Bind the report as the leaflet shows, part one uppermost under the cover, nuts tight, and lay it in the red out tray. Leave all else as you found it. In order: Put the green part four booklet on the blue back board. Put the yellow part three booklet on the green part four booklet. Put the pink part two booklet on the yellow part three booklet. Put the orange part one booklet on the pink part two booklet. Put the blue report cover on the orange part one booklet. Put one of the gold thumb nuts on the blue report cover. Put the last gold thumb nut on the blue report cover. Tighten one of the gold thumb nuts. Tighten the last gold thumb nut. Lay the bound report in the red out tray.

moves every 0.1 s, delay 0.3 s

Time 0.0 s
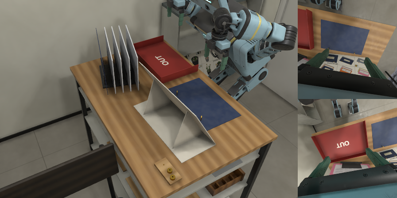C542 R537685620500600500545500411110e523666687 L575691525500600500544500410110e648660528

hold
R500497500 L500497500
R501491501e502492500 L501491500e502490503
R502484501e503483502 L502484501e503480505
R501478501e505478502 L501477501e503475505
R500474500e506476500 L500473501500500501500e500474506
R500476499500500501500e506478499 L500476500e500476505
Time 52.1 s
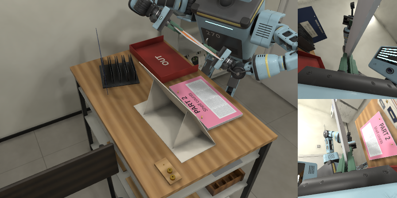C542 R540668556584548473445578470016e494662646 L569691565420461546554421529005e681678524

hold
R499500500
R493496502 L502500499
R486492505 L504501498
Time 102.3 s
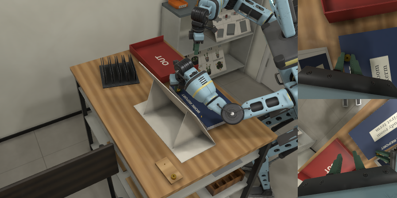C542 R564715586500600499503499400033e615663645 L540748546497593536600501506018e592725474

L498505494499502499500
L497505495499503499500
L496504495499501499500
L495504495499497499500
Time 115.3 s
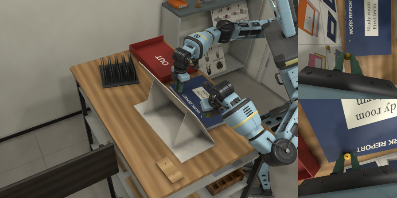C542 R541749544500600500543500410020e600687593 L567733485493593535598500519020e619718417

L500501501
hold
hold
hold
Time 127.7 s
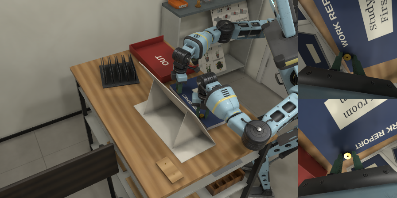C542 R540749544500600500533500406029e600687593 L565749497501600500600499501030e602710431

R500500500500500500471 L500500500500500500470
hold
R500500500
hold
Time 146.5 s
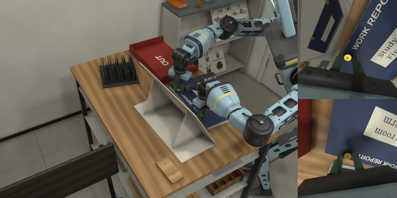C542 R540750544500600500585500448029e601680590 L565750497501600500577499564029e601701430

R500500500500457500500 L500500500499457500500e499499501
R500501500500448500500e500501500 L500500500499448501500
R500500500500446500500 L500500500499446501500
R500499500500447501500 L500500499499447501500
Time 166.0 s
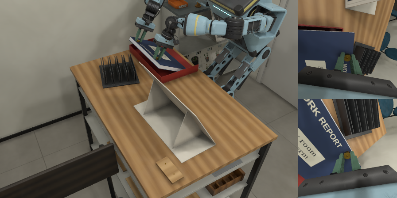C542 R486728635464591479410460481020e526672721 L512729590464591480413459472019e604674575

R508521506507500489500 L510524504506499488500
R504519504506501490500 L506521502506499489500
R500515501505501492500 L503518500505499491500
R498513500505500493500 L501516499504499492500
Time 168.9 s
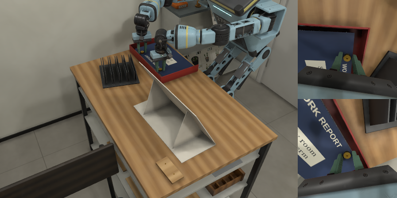C542 R490748638500600499403500477030e529685705 L517749592500600500405500468030e594688587

R502479502 L503480501
R506466504 L507467504
R513458508 L513458507
R521457512 L520457511
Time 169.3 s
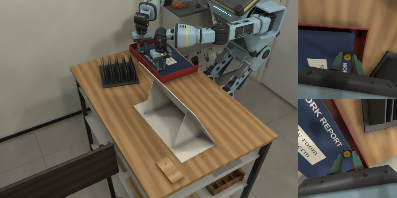C542 R491744638500600500403500477030e529683706 L517745592502600500406502467030e594686588

R522463512 L521463513
R517474510 L517474510e512482489
R511485506 L510484506e507485495
R505494502 L504494502e503495498
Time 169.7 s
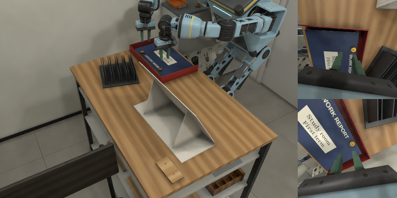C542 R497727642499600500403499477030e528675712 L524729596501600500406501467030e598679582

R501498500
hold
hold
hold
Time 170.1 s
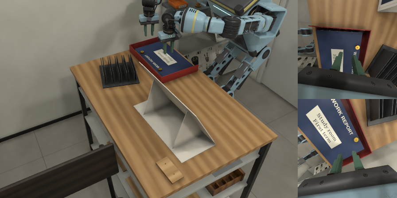C542 R501722644500600500403500477030e527670717 L528723598502600500406501467030e602673578

hold
hold
hold
hold
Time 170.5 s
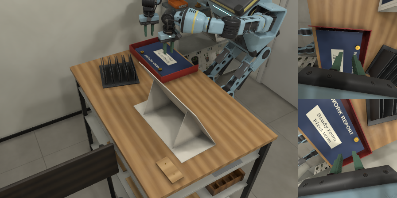C542 R501722644500600500403500477030e527670717 L528723598502600500406502467030e601673579

hold
hold
hold
hold
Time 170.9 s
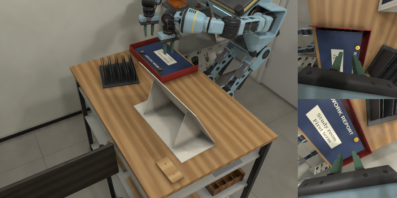C542 R501722644500600500403500477030e527670717 L528723598502600500406502467030e601673579

done
